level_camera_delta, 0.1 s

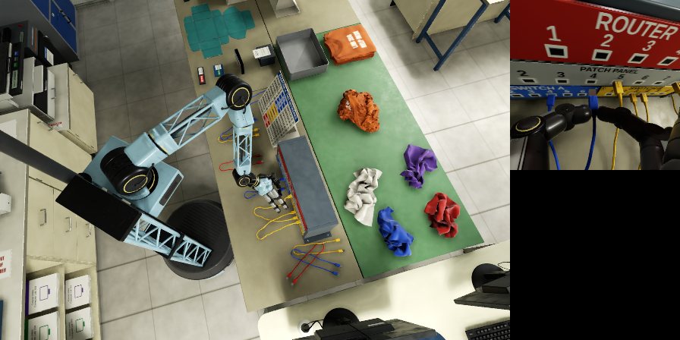R 64 1541 486, 71 71 -4, 13 -18 -97, 6, tips 0 -17 159, 30 127 155, 0 12 162, -30 121 161. Camera 1659, -5 93 37, 100 5 0

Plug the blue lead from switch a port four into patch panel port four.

R504500501500500500494t500512492i500499500m500481488r500505495
